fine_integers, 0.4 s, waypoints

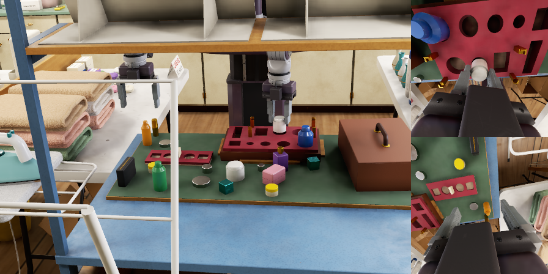R 471 -308 192, 0 0 -100, 0 -100 0, 94. L 357 107 98, 0 0 -100, -26 -97 0, 41. Base. Camera 1955 171 750, -90 -17 -40, -16 98 -6
47088,-30838,19221,-31415,-2,24,9400,35692,10670,9832,-31121,4104,63,4101,0,0,0

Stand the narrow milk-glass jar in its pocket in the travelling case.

47081,-30868,19179,-31418,-2,10,9400,35763,10689,7490,-31140,4240,-38,3295,-14,-2,1
